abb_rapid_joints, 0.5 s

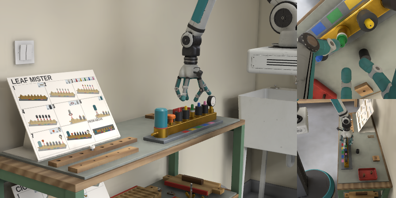R joints 17 36 120 0 24 -6, 482 -128 146, 0 0 -100, 98 -19 0, 43, tips 0 -29 146, 111 -36 130, 18 24 147, -17 23 147, -111 -36 131. Torso joints 859. Camera -163 1670 441, 42 -89 -16, -90 -43 1
MoveAbsJ [17.0,35.8,119.9,0.0,24.1,-6.1], vmax, fine, tool0;
g_MoveTo 42.8;
Set_thumb [0.0,-29.4,146.5];
Set_index [111.5,-36.3,130.1];
Set_middle [17.5,23.9,146.6];
Set_ring [-17.4,23.5,146.6];
Set_little [-111.4,-36.5,130.5];
Set_torso [859.2];

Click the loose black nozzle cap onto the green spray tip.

MoveAbsJ [16.0,50.2,102.3,0.0,27.3,-5.1], vmax, fine, tool0;
g_MoveTo 42.9;
Set_thumb [0.0,-29.0,146.4];
Set_index [112.2,-36.6,129.4];
Set_middle [17.3,23.9,146.6];
Set_ring [-17.7,23.5,146.7];
Set_little [-112.4,-36.6,129.4];
